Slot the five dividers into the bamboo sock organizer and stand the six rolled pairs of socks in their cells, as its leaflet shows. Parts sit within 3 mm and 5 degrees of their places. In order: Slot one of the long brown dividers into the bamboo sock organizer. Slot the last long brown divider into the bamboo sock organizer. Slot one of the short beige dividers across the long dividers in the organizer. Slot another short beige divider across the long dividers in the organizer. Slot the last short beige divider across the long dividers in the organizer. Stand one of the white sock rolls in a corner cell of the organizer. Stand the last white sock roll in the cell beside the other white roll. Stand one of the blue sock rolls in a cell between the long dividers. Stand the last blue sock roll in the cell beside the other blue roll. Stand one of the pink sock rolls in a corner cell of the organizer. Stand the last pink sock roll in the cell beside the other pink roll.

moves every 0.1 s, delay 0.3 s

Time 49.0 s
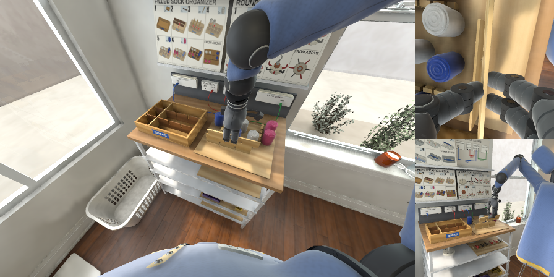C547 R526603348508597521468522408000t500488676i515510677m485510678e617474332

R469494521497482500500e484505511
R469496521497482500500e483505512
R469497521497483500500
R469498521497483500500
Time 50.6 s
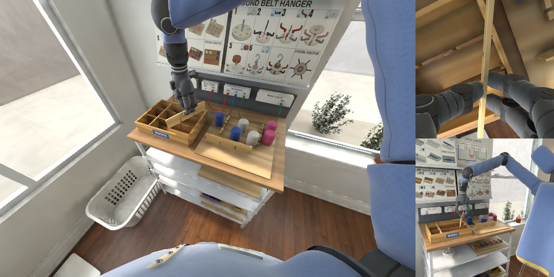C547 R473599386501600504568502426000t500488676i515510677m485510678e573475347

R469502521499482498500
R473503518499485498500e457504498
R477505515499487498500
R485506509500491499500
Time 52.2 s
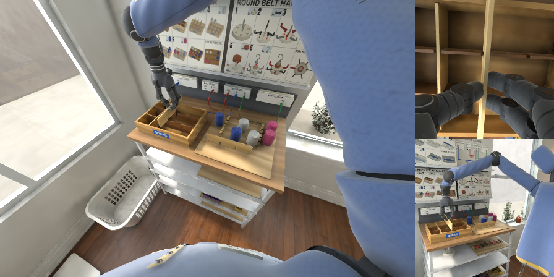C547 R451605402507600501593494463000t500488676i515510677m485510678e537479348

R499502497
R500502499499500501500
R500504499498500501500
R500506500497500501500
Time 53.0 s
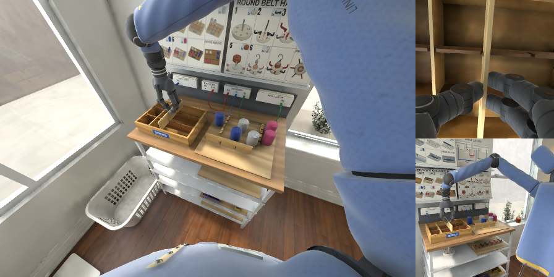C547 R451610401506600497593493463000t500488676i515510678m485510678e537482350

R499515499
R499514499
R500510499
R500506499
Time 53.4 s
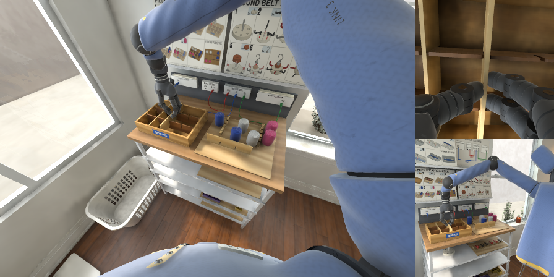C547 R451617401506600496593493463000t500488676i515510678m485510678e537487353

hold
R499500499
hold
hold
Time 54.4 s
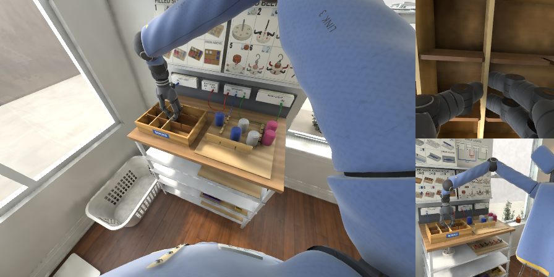C547 R452621402506600496593493463000t500488676i515511678m485510678e537490355

Rt500496500i500504500m500504500
hold
Rm500502500
R500494499
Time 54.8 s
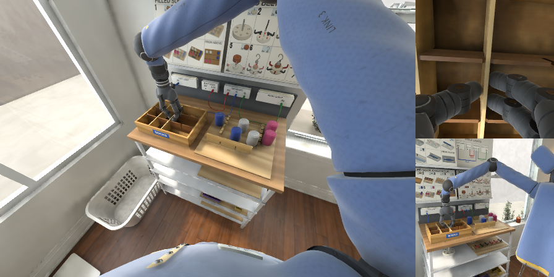C547 R451622401506600496593493463007t500484676i515514678m485514678e537491354

R500488499
R501478498500501500500
R503471496500502500500
R511473492500506500500
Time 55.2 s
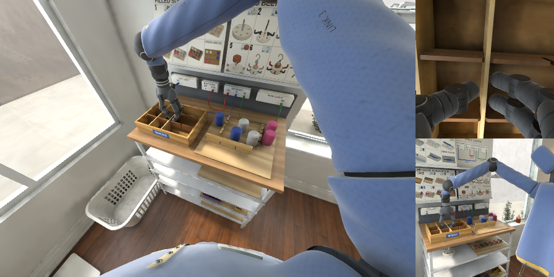C547 R452621401506600496593493463012t500482676i515517678m485517678e537490354

R519481487500510500500
R527489484500514500500e532493500
R532495481500516500500
R534498480499518500500
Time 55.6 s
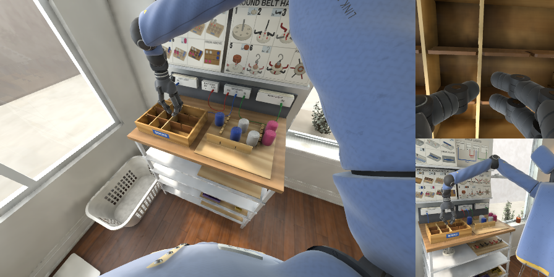C547 R454611400505600496591494459012t500482676i515517678m485517678e541484352

R534499479499518499500
R534499479499517499500
R534499479500518500500
R534499479500518500500e540503497
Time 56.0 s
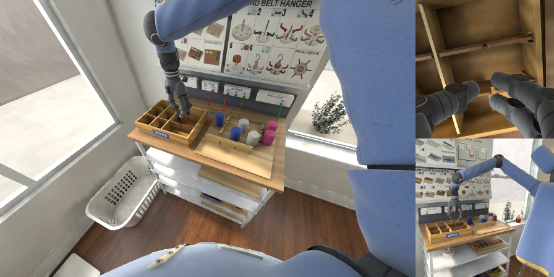C547 R467608392504600496579494439012t500482676i515517678m485517678e559482352

R534499480499517499500
R533499480499517499500
R534499479499518499500
R534499479499518500500
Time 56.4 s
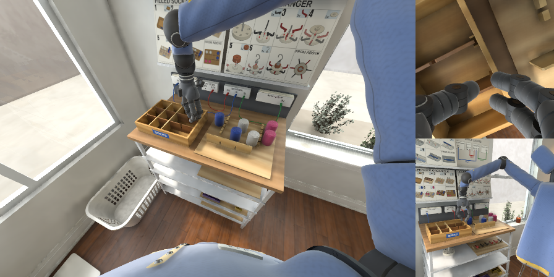C547 R483609384502600495559495420012t500482676i515517678m485517678e577483351

R534499479499518500500e540504490
R534499480500517499500
R533498480500517499500
R533499479499518499500
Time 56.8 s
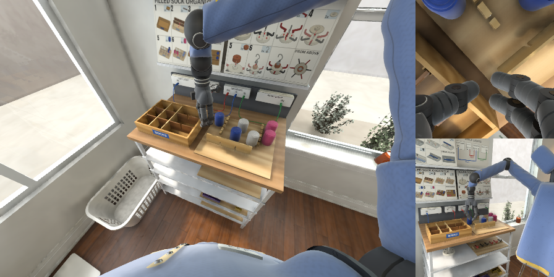C547 R498608375501600494536494407012t500482676i515517678m485517678e596485348

R534500479499518499500
R533500480499517499500e538506484
R533500480500517500500e538506481
R534501479500518499500e539508480
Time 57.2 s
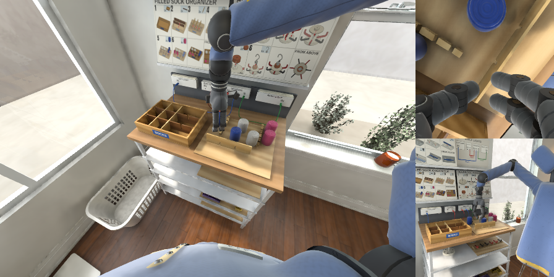C547 R513608366500600494509494401012t500482676i515517678m485517678e613486343

R533503479499517499500e537510481
R530505482499516499500e534511482
R525507484500514499500e529511485
R516508489500508499500e519510491
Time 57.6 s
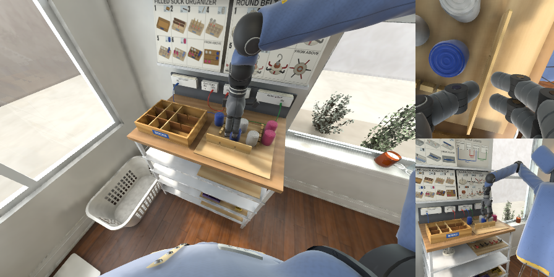C547 R528609358498600495482494402012t500482676i515517678m485517678e629489335

R508508494499504500500e511508496
R502505497499502500500e506506499
Re502503500
hold
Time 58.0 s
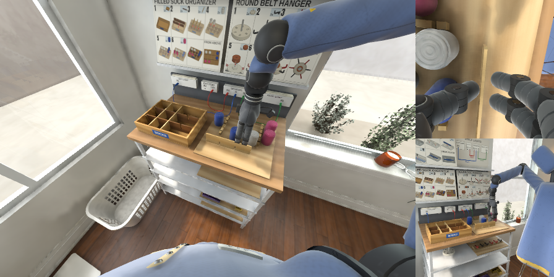C547 R539612352498600495463494407012t500482676i515517678m485517678e641493328

hold
hold
R499502500
R499507500
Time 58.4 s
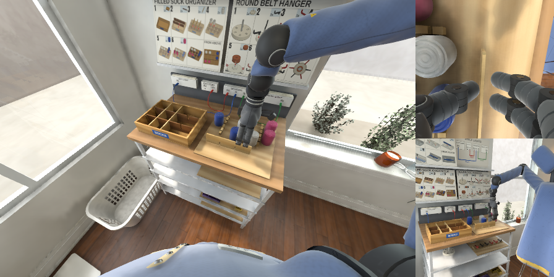C547 R540614351498600494462493408012t500482676i515517678m485517678e642494328

R499511500
R499512500
R499511499
R499508499
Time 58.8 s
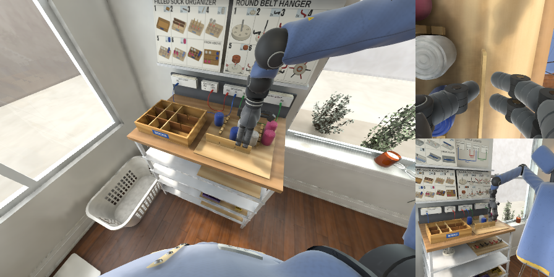C547 R540616351498600494462493408012t500482676i515517678m485517678e642495329

R499503499
hold
hold
Rt500505500i500495500m500495500
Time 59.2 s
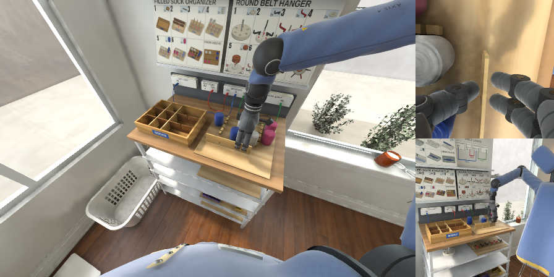C547 R541621351498600494462493408012t500482676i515517678m485517678e641498331

hold
Rt500505500i500495500m500495500
Rt500505500i500495500m500494500
Rt500501500i500495500m500494500
Rt500504498i500497498m500497498
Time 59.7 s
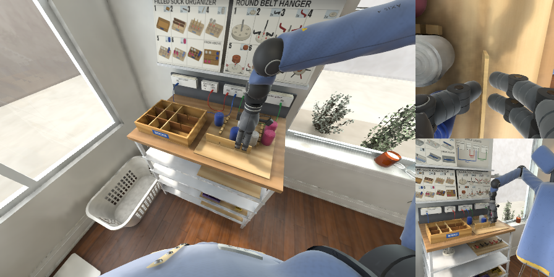C547 R541621351498600494462493408006t500485677i515513678m485514678e641498331

Rt500512494i500492496m500492495
Rt500519490i500488494m500487493
Rt500520490i500486494m500486493
Rt500519491m500486494
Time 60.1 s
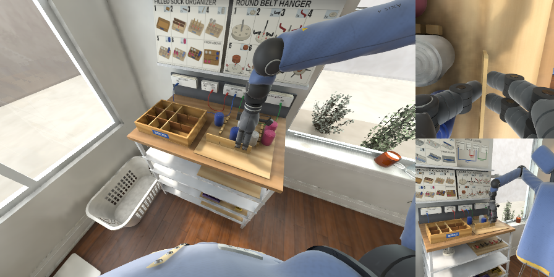C547 R541621351498600494462493408002t500486677i515510678m485510679e641498331

R499496499
R499491499i500486494
R499483499t500518491
R499476499
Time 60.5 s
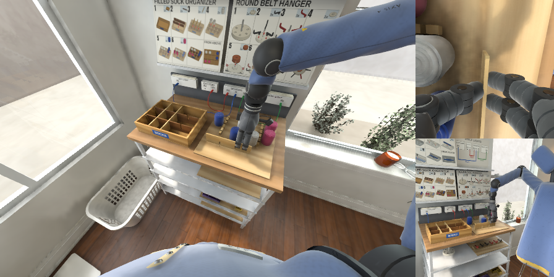C547 R541621351498600494462493408000t500489676i515510677m485510678e641498331

R499471499e502484488
R498468500500499499500
R493470504500496500500
R487477509500492500500
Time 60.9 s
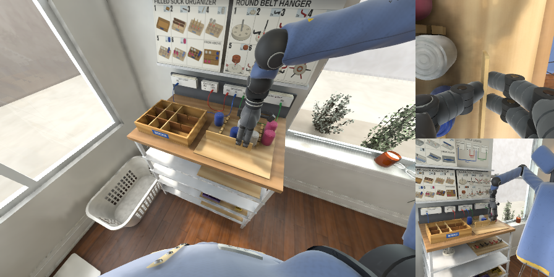C547 R541615351498600494462494408000t500489676i515510677m485510678e642495329

R482483515500488500500
R476488520500485500500
R474491521500483500500e473491515
R473494522500482500500e472492515
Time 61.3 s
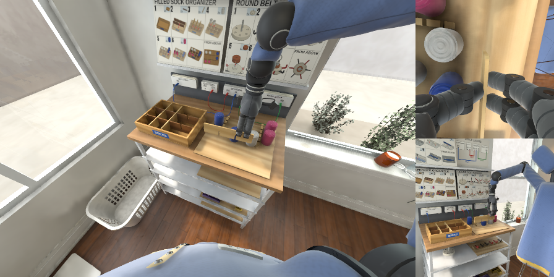C547 R538603354498600494468494406000t500489676i515510677m485510678e639488326

R474495522501482501500e473495514
R474497522501482501500e473496514
R474497522501482501500
R473498522500483501500
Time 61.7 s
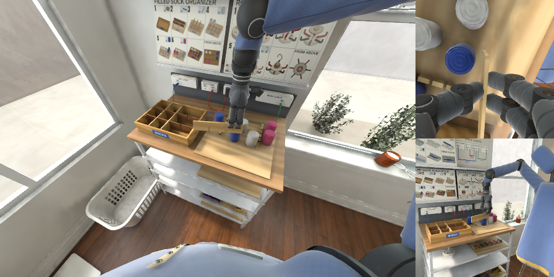C547 R527599363499600493492493401000t500489676i515510677m485510678e627483333

R473499522500483500500
R473499522501482500500
R473498522501482501500
R474498522501482501500e470497510
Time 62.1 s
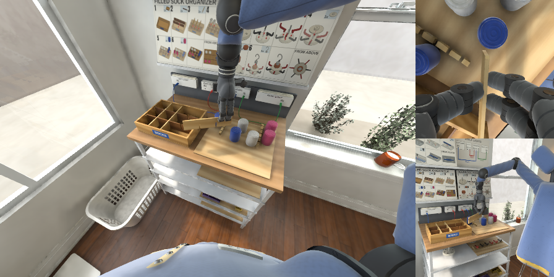C547 R516598373500600493519493402000t500489676i515510677m485510678e614481339

R474499522501482501500e467496509
R473499522500483501500
R473499522500483501500
R473499522501482500500
